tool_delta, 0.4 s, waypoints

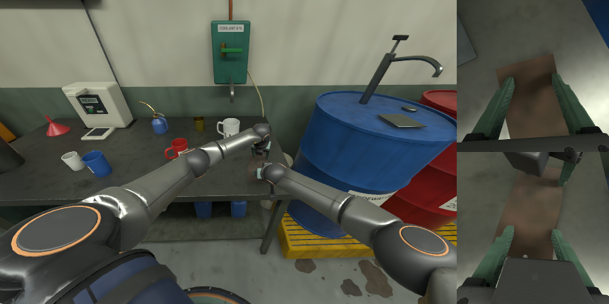R 149 511 472, 1 72 69, 100 -1 -1, 56. L 165 514 593, 18 89 42, 94 -3 -34, 56. Camera 1396, 0 64 77, 100 0 0

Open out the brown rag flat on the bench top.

R495499506 L496502509500500500500
